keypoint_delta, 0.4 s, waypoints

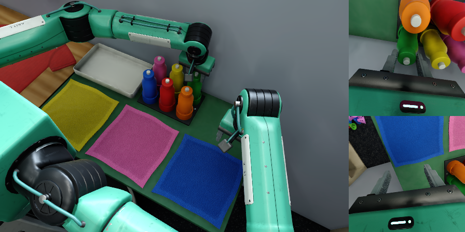R 190 630 286, -1 100 1, -83 -2 55, 77. L 103 683 583, 9 98 18, -88 0 47, 43. Base. Camera 841, 3 86 51, 100 -4 0

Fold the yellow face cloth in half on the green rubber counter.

R500500500 L500497500486499507515499492 B500500500
